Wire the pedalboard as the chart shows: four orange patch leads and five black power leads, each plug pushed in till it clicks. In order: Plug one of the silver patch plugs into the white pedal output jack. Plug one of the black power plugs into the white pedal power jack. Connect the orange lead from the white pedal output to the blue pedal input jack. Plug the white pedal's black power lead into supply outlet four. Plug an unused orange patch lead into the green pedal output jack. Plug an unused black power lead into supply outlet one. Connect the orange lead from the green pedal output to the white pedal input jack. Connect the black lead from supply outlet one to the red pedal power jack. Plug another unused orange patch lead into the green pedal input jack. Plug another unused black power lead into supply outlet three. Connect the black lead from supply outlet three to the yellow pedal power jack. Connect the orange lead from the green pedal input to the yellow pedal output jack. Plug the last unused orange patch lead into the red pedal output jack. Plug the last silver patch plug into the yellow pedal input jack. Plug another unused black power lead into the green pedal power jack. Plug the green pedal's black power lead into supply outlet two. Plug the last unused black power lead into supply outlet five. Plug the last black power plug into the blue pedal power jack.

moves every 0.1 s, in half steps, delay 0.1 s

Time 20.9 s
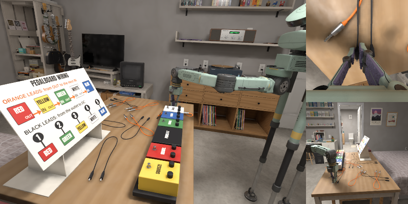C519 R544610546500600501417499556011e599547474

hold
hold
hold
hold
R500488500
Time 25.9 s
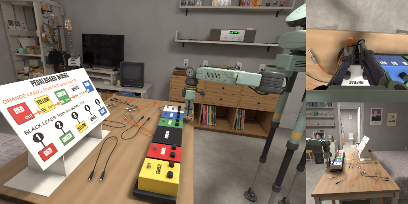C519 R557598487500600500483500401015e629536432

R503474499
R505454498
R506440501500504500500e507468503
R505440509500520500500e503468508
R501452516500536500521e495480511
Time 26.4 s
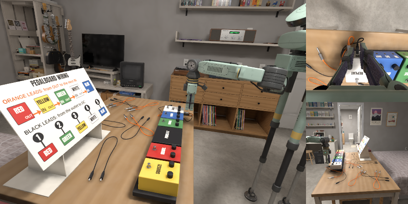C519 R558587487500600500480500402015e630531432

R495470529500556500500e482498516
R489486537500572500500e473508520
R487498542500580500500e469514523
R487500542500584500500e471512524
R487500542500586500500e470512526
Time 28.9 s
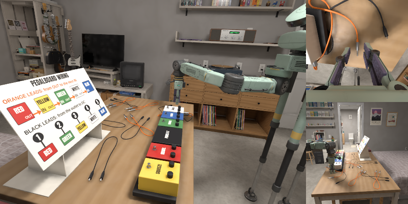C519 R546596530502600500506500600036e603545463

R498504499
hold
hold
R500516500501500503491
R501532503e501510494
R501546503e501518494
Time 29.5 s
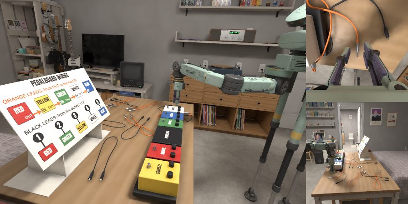C519 R545598530501600500506500600036e603547463

R501552503501498503500e500520496
R500548500e502526496
R499530502e501514498
R500514500e500508500
hold
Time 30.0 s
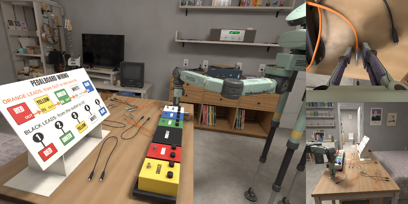C519 R545609531500600500505500600027e604552462

R500500500
hold
R500500500500500500473
hold
hold
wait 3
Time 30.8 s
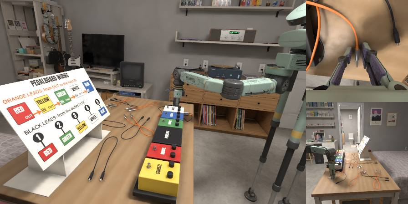C519 R545610531500600500505500600027e604552461

hold
hold
hold
hold
hold
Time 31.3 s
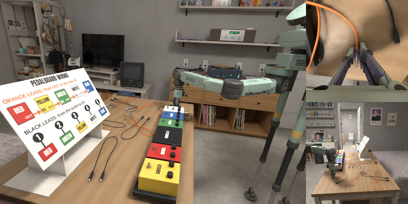C519 R545610531500600500505500600013e604552461

hold
hold
hold
R500488500
R503476499500498500500
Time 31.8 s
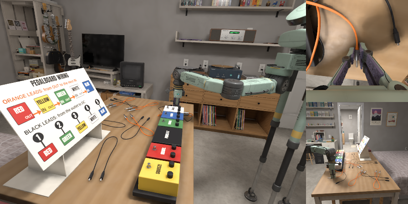C519 R545610531500600500505500600012e604552461

R514464493500488500500
R527458484500476500500
R549466472500456500500e522484457
R571480463499436497500e535490439
R585492456501424498500e542494434
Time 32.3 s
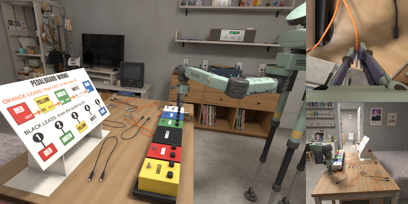C519 R554601526499600500480500598012e607549456

R590498454501418498500e548502430
R592498450501414498500
R586496448500414496500
R568490444500416496500
R547476438499414497500
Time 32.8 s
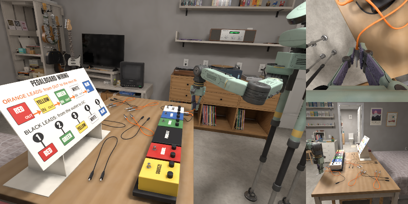C519 R577599513499600500417499556012e620550437

R517460431501414498500e554460457
R495452422501414498500
R478454415501416498500
R473464408501414498500e543472474
R470482404498414499500
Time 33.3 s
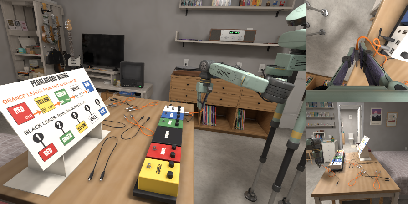C519 R578589493500600501402500481012e635543426

R468492399498414499500
R470500400500416500500e538492480
R469500397499414502500
R470502404497420501500
R467508410498426499500
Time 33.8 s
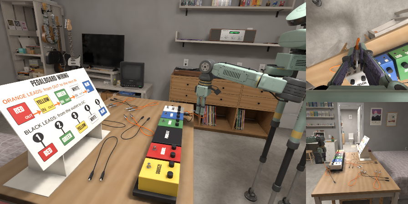C519 R570587467500600501445501417012e645540420

R469520430500442500500e506504496
R470530455499460502500e497504501
R474540479497478501500
R478542496
R483536503
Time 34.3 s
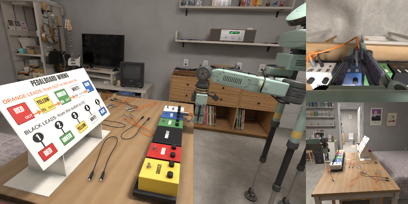C519 R562594453500600500482501402012e646542419

R488522501
R495510502
hold
hold
hold
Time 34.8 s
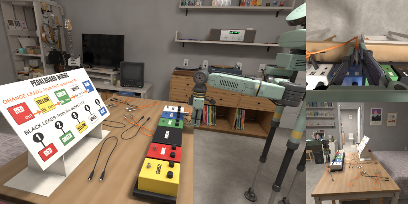C519 R560599454500600500481500402012e644544420

hold
R496498500
R490498502
R485500504
R480502504
R476500504
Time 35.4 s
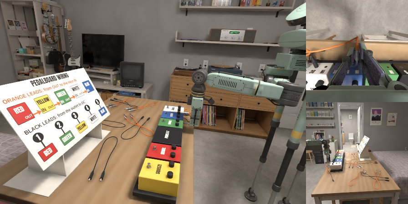C519 R558598454500600500481500402012e642544421

R472498507
R472498507
R471500506e478494514
R468498507
R471498506
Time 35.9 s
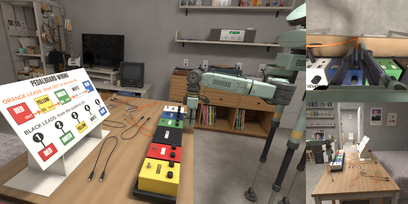C519 R553599455502600500481500402012e637544424

hold
hold
hold
R497496501
R503496499502500505510
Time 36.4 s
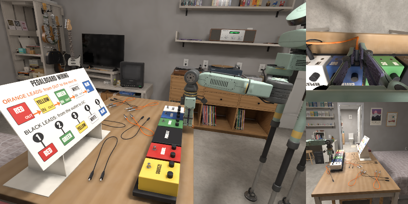C519 R551599455502600500481500402012e634544426

R504496500500500504506
hold
hold
R500500500
R500490500
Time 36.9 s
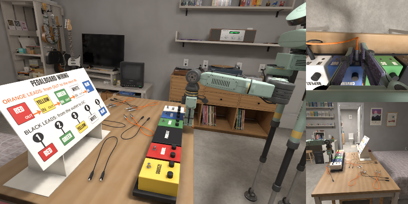C519 R551598455500600500481500402018e636544425

R503474499
R506452501
R508436506500502500500e504466502
R505434527500510500500e496460509
R503448550500520500517
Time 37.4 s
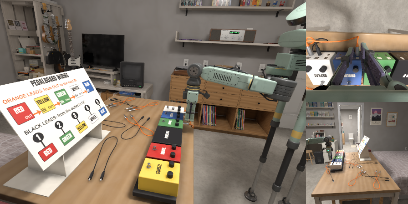C519 R552589456499600500481500402018e637540425

R497470581500530500500
R494488603500540500500
R491498613502544501500e454498536
R491500617502544501500e448496544
R491500617502544501500e449500547
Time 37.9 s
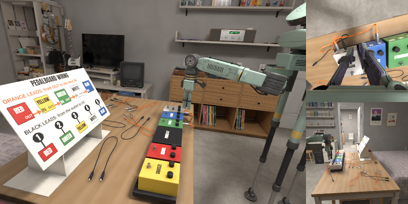C519 R552582478499600500453500412019e628536431

R493500618502544501500e446500554
R492500620502546501500e445500560
R492500620502546501500e447498566
R490502619502546501500
R491500617501544503500
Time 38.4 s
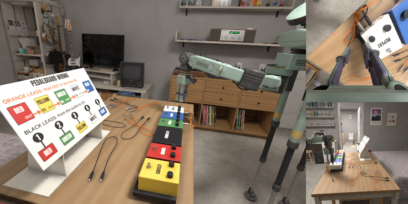C519 R549582510499600502421500439035e614535447

R491504613501542503500
R494510603502538501500e461506572
R495526577502530501500e476506551
R497540549502520501500
R498552523
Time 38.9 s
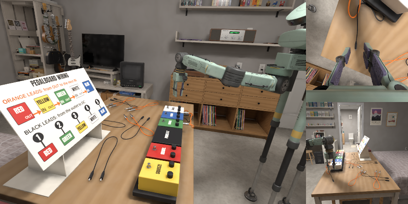C519 R547584537499600502404500471035e603537466

R498556508
R500544500
R501526498
R501512498
hold
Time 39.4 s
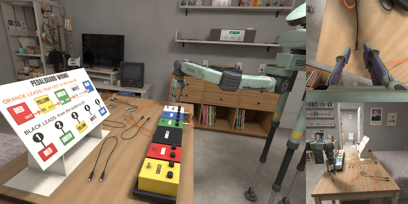C519 R547596540499600503403500475035e602543467

hold
R500500500
R500504500500500500489
R499516502498500499500
R498530504496500500500
R500546504496500500500e497512507
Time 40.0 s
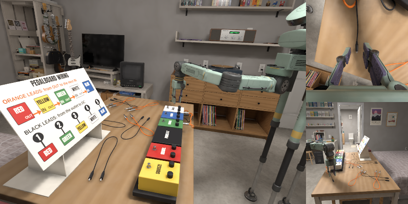C519 R547598540499600503403500475030e601545467

R501554503496500498500
R500546500
R500532500
R500516500
hold
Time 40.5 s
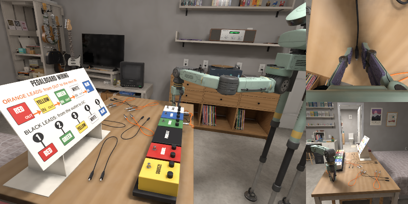C519 R547609541500600500403500475024e601549469

hold
R500500500500500500476
hold
hold
hold
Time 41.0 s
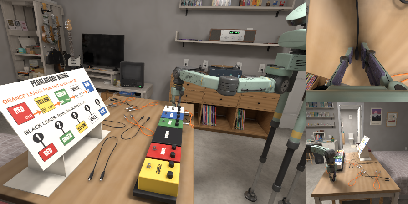C519 R547610541500600500403500475018e601550469

hold
hold
hold
hold
hold
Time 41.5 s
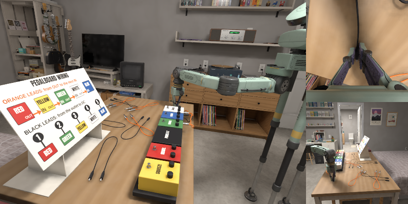C519 R547610541500600500403500475010e601550469

hold
R500488500
R503476499
R513464491500498500500
R528460482500494500500
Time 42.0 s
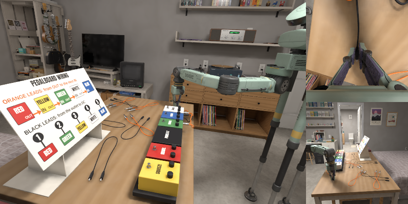C519 R547607541500600500403500475009e601549468

R550466468500488500500e525476448
R571478456500484500500
R588490444501482498500
R593498442499480497500e550496417
R595502439499478497500
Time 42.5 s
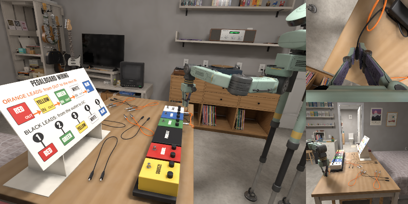C519 R564600530499600501407499463009e608545453

R596500437499478497500
R584500429501478498500e566504425
R571502419499478497500e575500425
R555502407500478496500e587498424
R540502397499480497500
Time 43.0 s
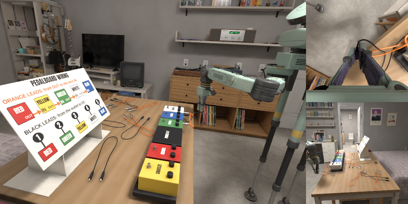C519 R587600511499600500417499445009e626544432

R531498393499480497500
R529500387501478498500
R527500387500478500500e607502451
R524500388498478499500
R516498390498478499500
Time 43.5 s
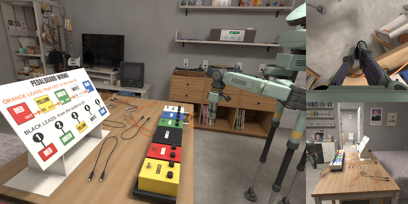C519 R595600482499600501429500429009e653546416

R505496392498480499500
R489494391498480499500e556498489
R476492391498478499500e541490493
R466490393498478499500e524490496
R463488392499478502500e512496499
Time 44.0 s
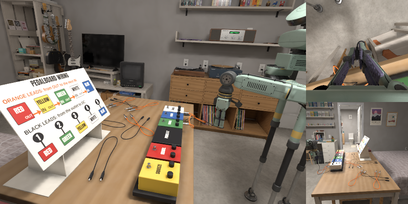C519 R593599453500600500445500417009e672547411

R461486395499480502500e504492500
R456484400497480501500e490488502
R446478413497480501500e466486506
R433470426497478501500e451482510
R421468443499478502500e428478517
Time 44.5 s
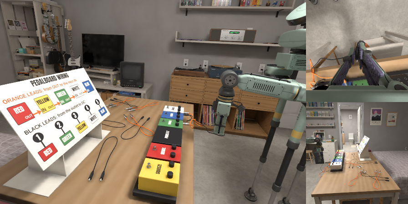C519 R581594426500600501462501408009e671544411

R409468455499480502500e416478524
R401476462497480501500e405482533
R401490467497482501500e404490539
R416510476496486503500e419500535
R432526486496490503500e439508531
